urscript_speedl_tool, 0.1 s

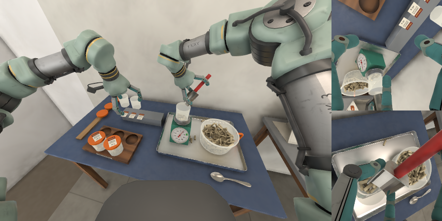R 136 292 503, 52 78 35, 54 2 -84, 89, tips 0 -11 147, 68 40 144, -54 42 145. L -176 299 408, 8 96 27, -74 -13 66, 96, tips 0 56 146, 48 -28 147, -49 -28 146. Base. Head 0 40. Camera 1369, 0 65 76, 100 0 0

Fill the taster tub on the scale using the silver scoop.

speedl(in_tool([0.084, 0.067, -0.046, -0.05, 0.01, 0.06]), a=5) # right
rq_move(122) # right
set_thumb([0.000, 0.000, 0.000]) # right
set_index([0.000, 0.000, 0.000]) # right
set_middle([0.000, 0.000, 0.000]) # right
speedl(in_tool([0.000, 0.000, 0.000, 0.00, 0.00, 0.00]), a=5) # left
rq_move(82) # left
set_thumb([0.000, 0.000, 0.000]) # left
set_index([0.000, 0.000, 0.000]) # left
set_middle([0.000, 0.000, 0.000]) # left
set_base([0.000, 0.000, 0.00])
set_head([0.00, 0.00])
